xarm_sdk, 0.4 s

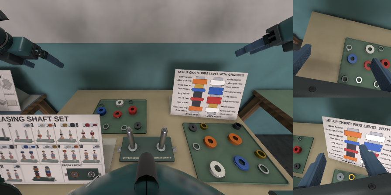R 478 -350 1255, 67 24 -70, 34 -94 0, 62. L 502 409 1197, 61 0 -79, 0 -100 0, 110. Base. Head 0 41. Camera 113 0 1362, 75 0 -66, 0 -100 0
right.set_servo_cartesian([477.7, -350.3, 1255.5, -179.7, -45.8, 19.4])
right.set_gripper_position(482)
left.set_servo_cartesian([501.8, 409.1, 1197.3, -179.8, -38.0, -0.3])
left.set_gripper_position(850)
base.move(0.0, 0.0, 0.0)
head.move(0.0, 41.3)

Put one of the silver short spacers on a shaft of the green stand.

right.set_servo_cartesian([451.0, -322.4, 1232.9, -179.4, -43.3, 36.0])
right.set_gripper_position(374)
left.set_servo_cartesian([501.8, 409.1, 1197.3, -179.8, -37.9, -0.3])
base.move(-0.1, 0.0, 0.0)
